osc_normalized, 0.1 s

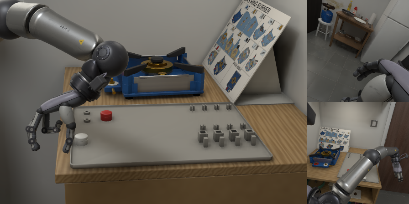R 334 -581 119, -13 -36 -92, -96 29 3, 45, tips 13 10 104, 19 68 106, 6 68 105, -8 34 55. Base. Camera 360 -1479 549, 17 92 -36, 98 -18 2

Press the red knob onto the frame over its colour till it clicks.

[-0.001, -0.002, -0.067, 0.000, 0.000, 0.000, -0.13, 0.000, 0.000, 0.000, 0.000, 0.000, 0.000, 0.000, 0.000, 0.000, 0.000, 0.000, 0.000, 0.000, 0.000, 0.000]
